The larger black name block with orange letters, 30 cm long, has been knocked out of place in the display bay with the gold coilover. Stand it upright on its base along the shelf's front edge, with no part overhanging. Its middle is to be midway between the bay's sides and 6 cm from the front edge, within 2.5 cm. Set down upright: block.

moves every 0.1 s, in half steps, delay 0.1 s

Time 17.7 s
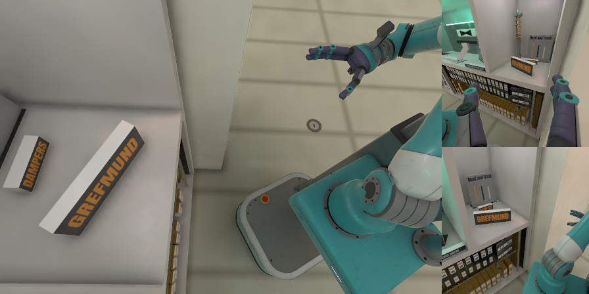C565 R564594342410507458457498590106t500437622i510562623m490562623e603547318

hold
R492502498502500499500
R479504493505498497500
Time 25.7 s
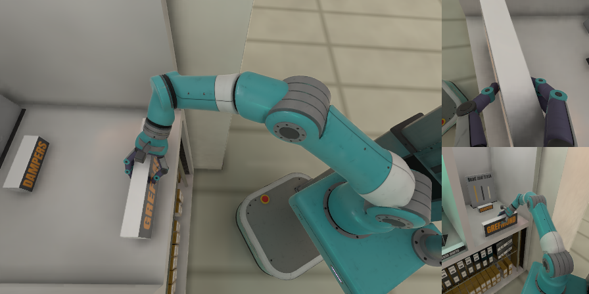C565 R456638294465573442406476526037t500469622i510520623m490520623e532573302

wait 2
Rt500513497i500490497m500490497
R500500500498500500500t500501500i500499500m500499500
Rt500499500i500501500m500501500
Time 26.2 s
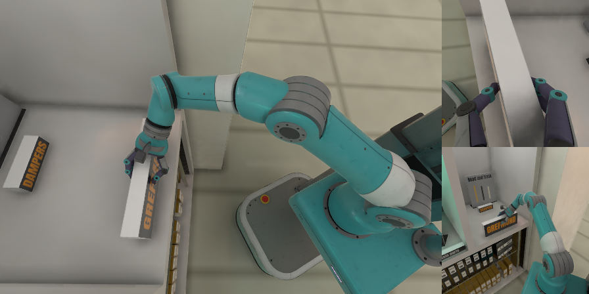C565 R456638293465573442406476526038t500469622i510520623m490520623e532573302

Rt500498500i500503500m500503500
Rt500497500i500504500m500504500
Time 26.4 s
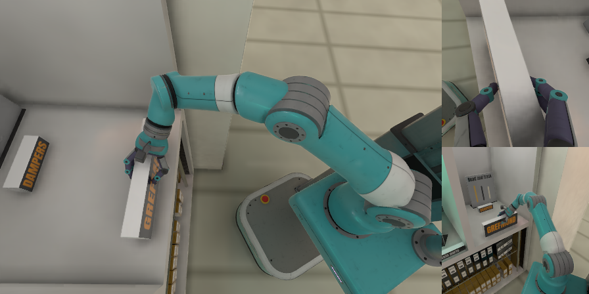C565 R456638294465573441406476526040t500466622i510521623m490521623e532573302

Rt500493500i500512500m500512500
Rt500483499i500520500m500520500
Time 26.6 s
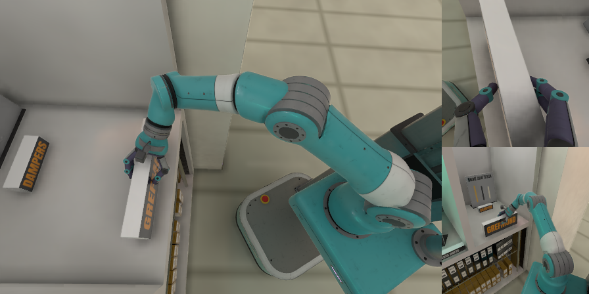C565 R456638293465573441406476526044t500465622i510523623m490523623e532573302

R500498500t500478499i500527500m500526500
R500488500t500477500i500529500m500529500
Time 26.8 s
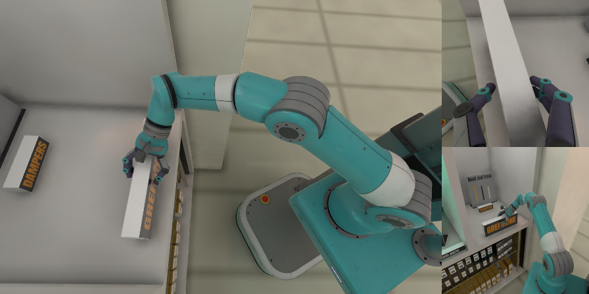C565 R456638293465573441406476526058t500459622i510531623m490531623e532573302

R502472500t500484500i500520500
R508448500498500501500t500493500i500511500m500511500
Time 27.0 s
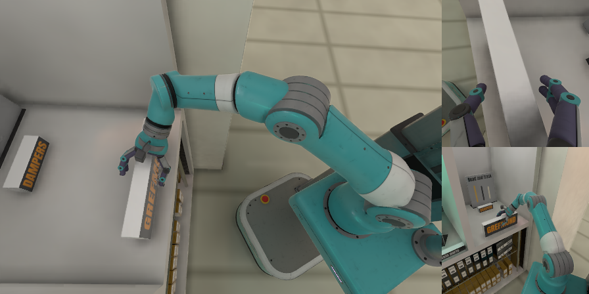C565 R456637293465573441406477526091t500444622i510549624m490549624e532573302

R518428500495500503500t500498500i500507500m500506500
R537418500493500504500i500504500m500503500
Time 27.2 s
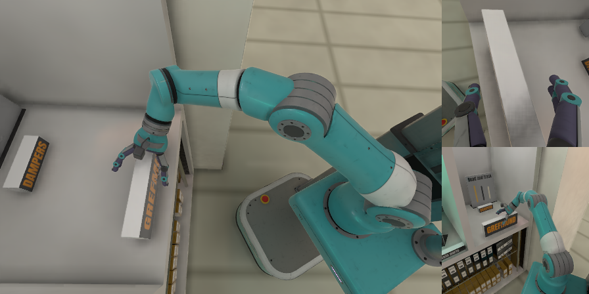C565 R457632293465572441406476526106t500436622i510559623m490559624e534570302

R553422500490500506500
R558442499490500506500
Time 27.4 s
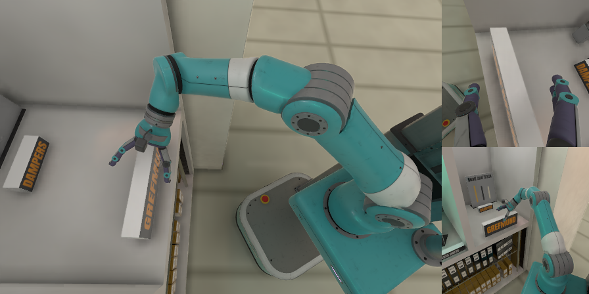C565 R461623294463570439407475527106t500436622i510563623m490562624e538564301

R556466499491498504500
R543482500491498502500
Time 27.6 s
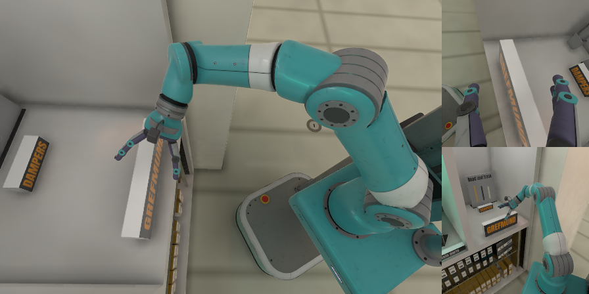C565 R467616293461567437408474528106t500436622i510563623m490562624e544557301

R527490500493500503500
R513498499
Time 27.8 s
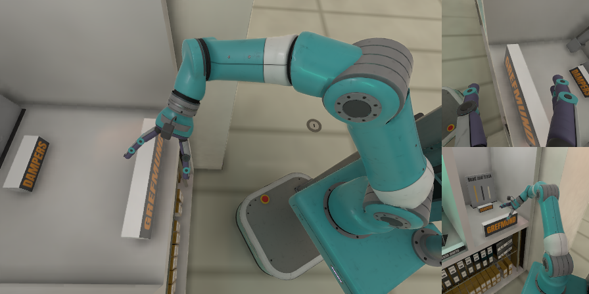C565 R472613293461565435408473529106t500436622i510563623m490562624e548553301

hold
R500500500
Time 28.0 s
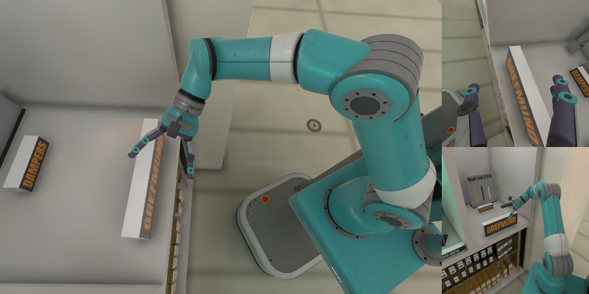C565 R474613293460563434408473529106t500436622i510563623m490562624e549552300

hold
hold
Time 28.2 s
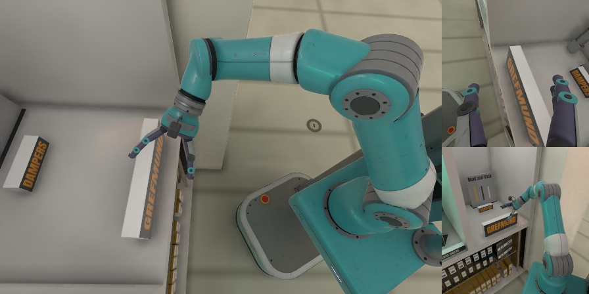C565 R474613293460563434408473529106t500436622i510563623m490562624e549552300

hold
hold
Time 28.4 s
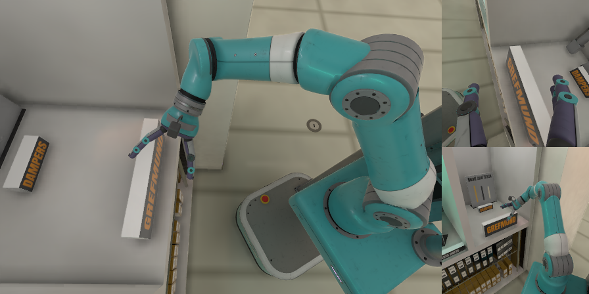C565 R474613293460563434408473529106t500436622i510563623m490562624e549552300

hold
hold
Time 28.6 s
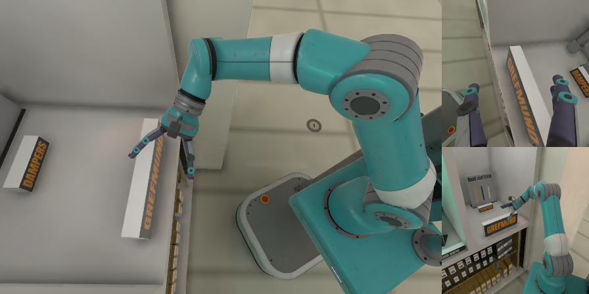C565 R474613293460563434408473529106t500436622i510563623m490562624e549552300

hold
hold
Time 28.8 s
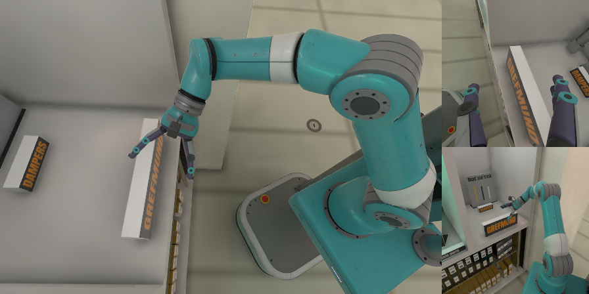C565 R474613293460563434408473529106t500436622i510563623m490562624e549552300

done
